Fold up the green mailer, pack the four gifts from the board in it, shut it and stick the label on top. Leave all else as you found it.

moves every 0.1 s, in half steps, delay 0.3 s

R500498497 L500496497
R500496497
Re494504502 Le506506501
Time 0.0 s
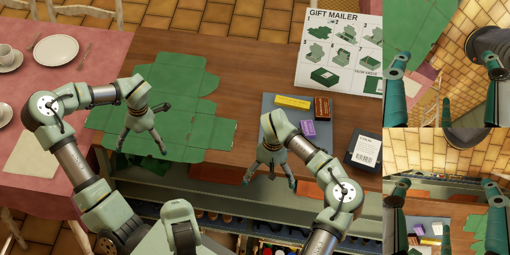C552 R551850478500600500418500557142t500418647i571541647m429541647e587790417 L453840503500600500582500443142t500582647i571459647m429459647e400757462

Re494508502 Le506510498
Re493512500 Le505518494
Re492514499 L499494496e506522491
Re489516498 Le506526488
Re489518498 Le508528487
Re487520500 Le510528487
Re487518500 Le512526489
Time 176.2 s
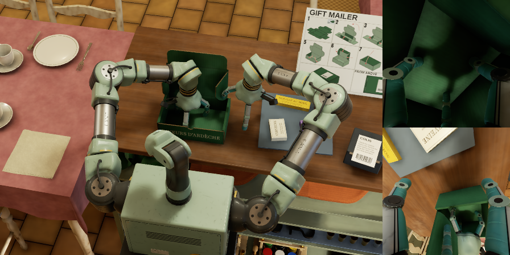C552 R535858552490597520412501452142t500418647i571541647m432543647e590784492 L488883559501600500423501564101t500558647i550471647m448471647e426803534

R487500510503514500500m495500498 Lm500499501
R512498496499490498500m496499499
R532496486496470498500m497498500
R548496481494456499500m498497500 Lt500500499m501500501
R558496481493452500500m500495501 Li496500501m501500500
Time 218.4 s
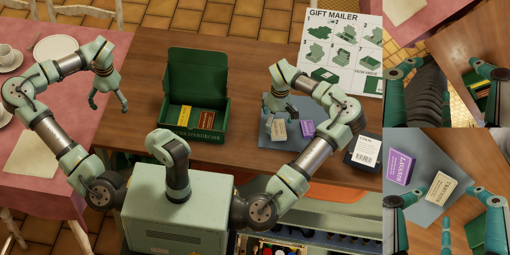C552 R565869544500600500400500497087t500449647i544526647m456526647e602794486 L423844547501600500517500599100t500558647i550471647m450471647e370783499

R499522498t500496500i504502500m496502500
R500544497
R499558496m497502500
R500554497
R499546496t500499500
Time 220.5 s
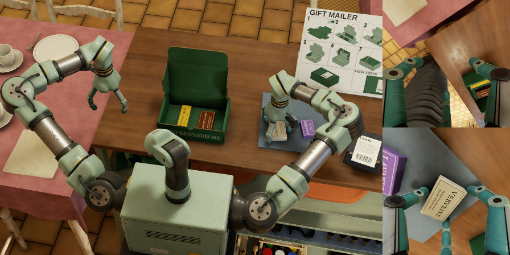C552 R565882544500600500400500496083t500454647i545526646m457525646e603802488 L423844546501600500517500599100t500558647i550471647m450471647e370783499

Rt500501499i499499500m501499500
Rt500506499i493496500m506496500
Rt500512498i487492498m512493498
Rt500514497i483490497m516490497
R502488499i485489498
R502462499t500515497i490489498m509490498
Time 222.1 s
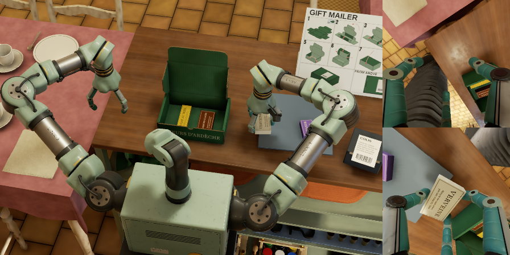C552 R546863538500600500400500503063t500456646i532521645m469521646e596789489 L423844546501600500517500599100t500558647i550471647m450471647e370783499

R370494538501514502500
R380498560501510502500
R394502582501506502500
R407504600
R432504589
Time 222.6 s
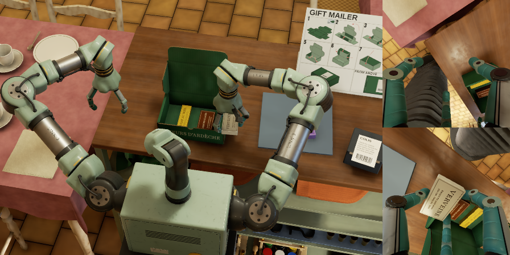C552 R518860537500600500401501514064t500456647i532520645m468520646e577786501 L423844546501600500517500599100t500558647i550471647m450471647e370783499

R461502557
hold
hold
R503496498
hold
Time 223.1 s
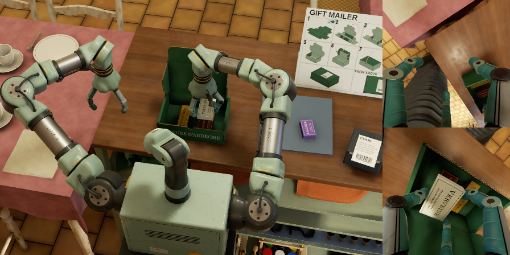C552 R500861554500600499401500517064t500455647i532520645m468520646e555790511 L423844547501600500517500599100t500558647i550471647m450471647e370783499

R502502499
R503524498500502500500
R505552496
R506572495
R505576496
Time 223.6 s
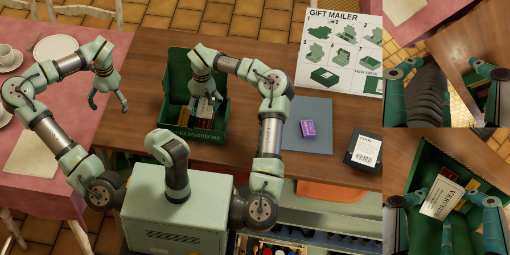C552 R500861555500600500401500517064t500455647i532520645m468520646e555791511 L423844546501600500517500599100t500558647i550471647m450471647e370783499

R504564495i502490499m500488498
R502546496
R502526496
hold
hold
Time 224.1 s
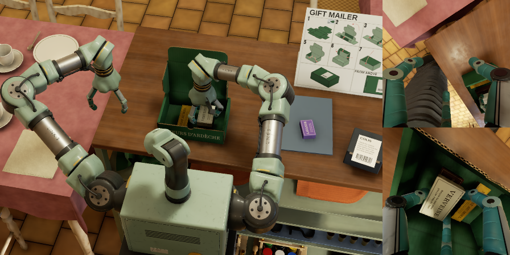C552 R501874555500600500402500518064t500455647i532520645m468520646e555798513 L423844546501600500517500599100t500558647i550471647m450471647e370783499

R500498497
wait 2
Rt500509499i500496500m501496500
Rt500501500i499500500m500500501
Rt500499500i501501500m498501500
Rt500498500i503501500m497501500
Rt500497500i505501500m496501500
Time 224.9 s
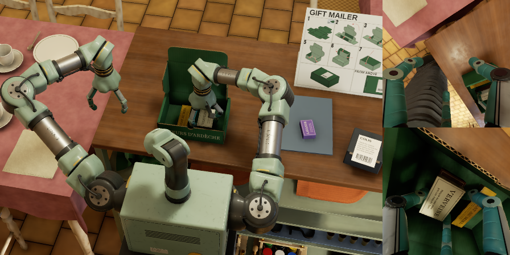C552 R500877555500600500402500518065t500454647i532521646m468521646e556801514 L423844546501600500517500599100t500558647i550471647m450471647e370783499

Rt500493500i511504500m489504500
Rt500493499i510504500m489504500
Rt500497500i507503501m492503500
Rt500501500i504501501
hold
R503482498t500502500
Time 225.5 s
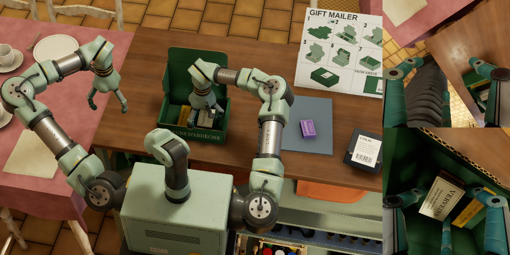C552 R500877555500600500402500518086t500446646i542525646m458525646e556801514 L423844546501600500517500599100t500558647i550471647m450471647e370783499

R503456498
R502426486
R500408467
R517416447500492500500
R552444433500478500500
R590474430500464500500
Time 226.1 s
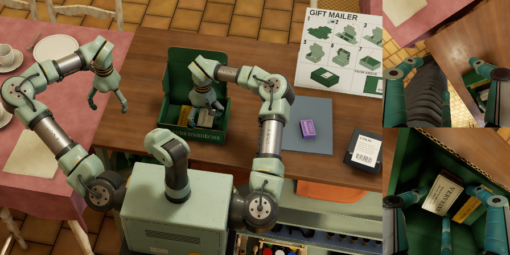C552 R500870554500600500402500518087t500448647i545526647m456526646e556795512 L423844547501600500517500599100t500558647i550471647m450471647e370783499

R616492438500454500500
R627498449500450500500
R630498460500448500500
R631498471499448498500
R632500483499450498500
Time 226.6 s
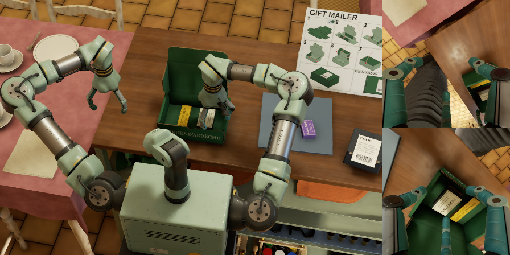C552 R514862542500600501400500498087t500448647i545526647m456526646e575788503 L423844546501600500517500599100t500558647i550471647m450471647e370783499

R632502496499450498500
R635504506500450500500
R636504510500450500500e561508449
R638506514500450500500
R635508513499448498500
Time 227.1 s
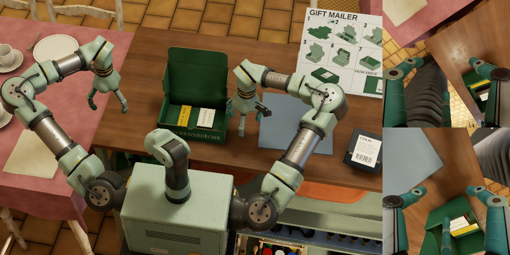C552 R541862538500600500407500462087t500448647i545526647m456526646e595789490 L423844546501600500517500599100t500558647i550471647m450471647e370783499

R635512516500448497500
R634514514500448497500
R634518514502450499500
R634518514500448500500
R634520514500448500500
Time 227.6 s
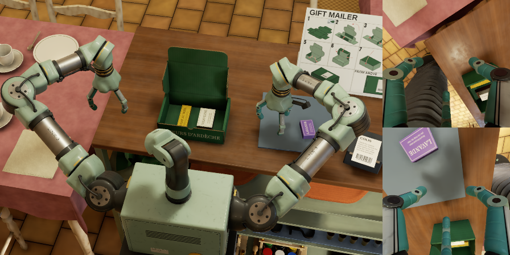C552 R569864541500600500427500432087t500448647i545526647m456526646e606791481 L423844546501600500517500599100t500558647i550471647m450471647e370783499

R611516511500456500500
R569508505
R530502500
R506498498
hold
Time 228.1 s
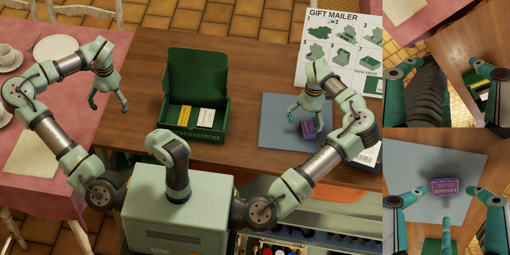C552 R595868544499600500454499411087t500448647i545526647m456526646e611796476 L424844546501600500517500599100t500558647i550471647m450471647e370783499

hold
hold
hold
hold
R497496500
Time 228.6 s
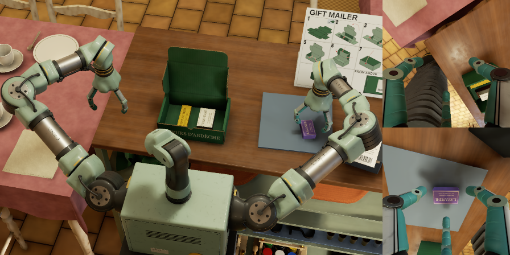C552 R597869545500600500457500410087t500448647i545526647m456526646e611796476 L423844546501600500517500599100t500558647i550471647m450471647e370783499

hold
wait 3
R499508498t500501500i498499500m502499500
R496520498t500506500i493496500m507495500
R496528498t500502500i498499500m502499500
R496532498t500507499i492496499m508495499
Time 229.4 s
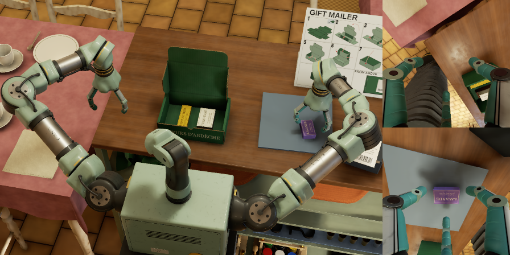C552 R597868545500600500457500410087t500448647i545526647m456526646e611796476 L423844546501600500517500599100t500558647i550471647m450471647e370783499

R497536500t500501500i500501500m499501500
R499544498i501501500
R499544498t500498500
R500538497
R499524498t500499500
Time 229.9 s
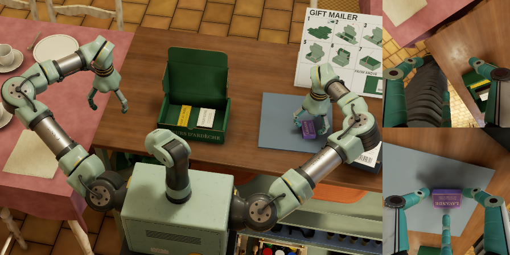C552 R597876545500600500457500410076t500454646i540523647m460523646e611800478 L423844546501600500517500599100t500558647i550471647m450471647e370783499

hold
hold
hold
Rt500504500i496498500m503498500
Rt500505500i496497500m504497500
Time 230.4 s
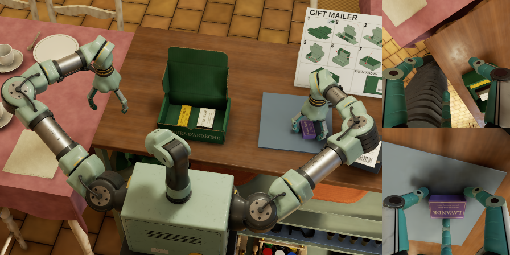C552 R597881545500600500457500410079t500452646i541524647m459524646e611803478 L423844546501600500517500599100t500558647i550471647m450471647e370783499

Rt500505500i496497500
Rt500505500i496497500m504498500
Rt500505500i496498500m504498500
Rt500505500i496498500m504498500
Rt500505500i496498500m504498500
Rt500502500i496498500m504498500
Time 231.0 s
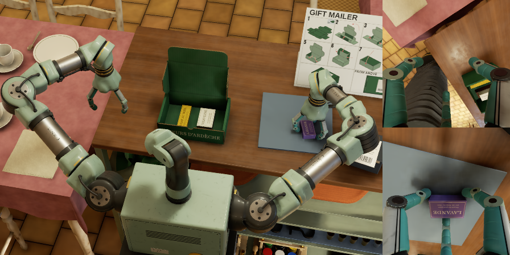C552 R597881545500600500457500410069t500458647i537521647m463521646e611803478 L423844546501600500517500599100t500558647i550471647m450471647e370783499

Rt500499500i496498500m499500500
Ri496498500m499500500
Ri495498500
R500498497t500503499i497498499m504498499
Rt500508498i492495497m510494498
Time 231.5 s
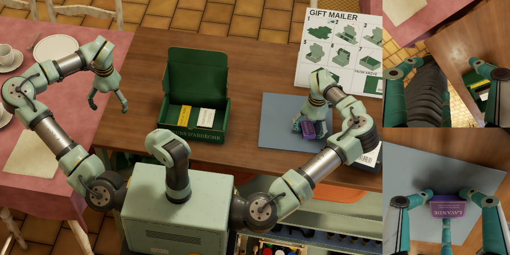C552 R596881545500600500457500410062t500461647i532518647m465520647e611803478 L423844546501600500517500599100t500558647i550471647m450471647e370783499

Rt500513497i486492495m516491496
R500494497t500512497i486493495m517490495
R500472497t500511497i486495496m518490495
R495446496t500508498i488500498m518489495
R473424490
R444416482500502500500t500505499i489503498
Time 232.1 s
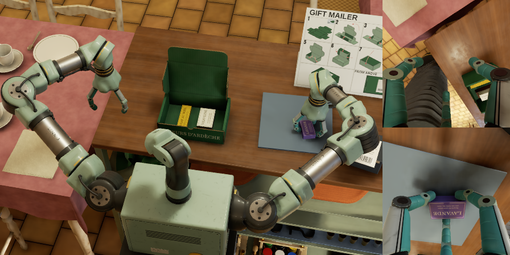C552 R597881545500600500457500410050t500469645i526510644m466520646e612803478 L423844546501600500517500599100t500558647i550471647m450471647e370783499

R410428473500506500500i488503497
R385446467500508500500
R371462462499510498500
R367470463500510500500
R366474461500510500500i488504497m520490494
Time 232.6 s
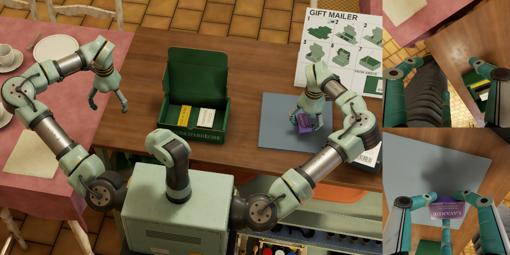C552 R587867543500600500455500411048t500471645i525510645m465520647e610794477 L423844546501600500517500599100t500558647i550471647m450471647e370783499

R364476460500510500500
R366480458498510501500
R364482460498510501500
R364486462500510503500
R363488468501510502500e426480558
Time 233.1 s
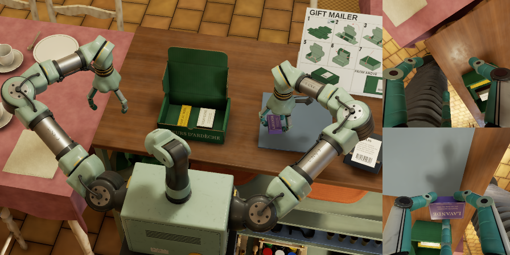C552 R560862535501600500449501414048t500471645i524512645m464520647e603789482 L423844546501600500517500599100t500558647i550471647m450471647e370783499

R362490479501510502500t500503499i488504497
R362490494498510501500
R364492515498510501500
R367494533498510501500
R368496544501510502500
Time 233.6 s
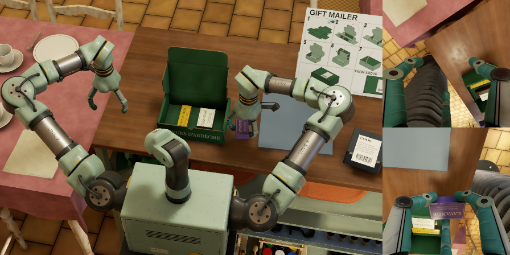C552 R531860529500600501443501418048t500471645i524512645m464520647e588785494 L423844546501600500517500599100t500558647i550471647m450471647e370783499

R371498552501508502500
R382500566501508502500
R394500582t499503499i489504497m521491494
R411502597
R425502604
